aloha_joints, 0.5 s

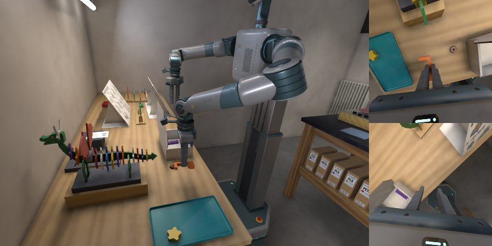R joints 73 49 -87 126 -104 89 -48, 478 -220 1091, 0 0 -100, -82 -57 0, 44. L joints 79 51 -106 100 78 -67 43, 575 333 987, 0 0 -100, -15 -99 0, 9. Torso joints 936. Base. Camera 786 983 1478, -28 -87 -40, -96 29 4
[1.379, 0.894, -1.858, 1.740, 1.359, -1.164, 0.753, 0.07, 1.282, 0.855, -1.513, 2.195, -1.823, 1.547, -0.842, 0.34, 0.936, 0.000, 0.000, 0.000]

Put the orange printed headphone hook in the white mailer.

[1.362, 0.686, -1.829, 1.875, 1.289, -1.254, 1.196, 0.00, 1.280, 0.855, -1.513, 2.195, -1.826, 1.546, -0.842, 0.34, 0.938, 0.000, 0.000, 0.000]
